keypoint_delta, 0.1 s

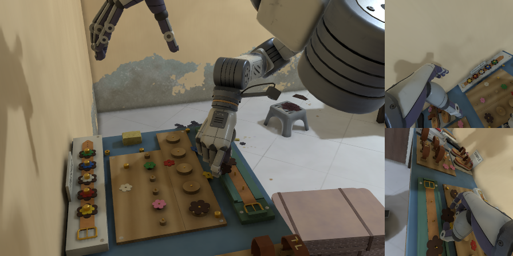R 60 514 735, 0 100 0, -37 0 -93, 25, tips 16 19 107, 17 73 108, 7 45 62, -10 42 56, -22 42 51. L -92 191 625, 0 100 0, 99 0 14, 96, tips 15 12 123, 21 -106 124, 4 -106 125, -13 -107 122, -28 -104 102. Base. Camera 546, -1 48 88, 100 1 0

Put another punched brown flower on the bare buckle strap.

R511502505495499486507499514t500505499i501495498m500500500r500500500l500500500 L500500500 B500500500
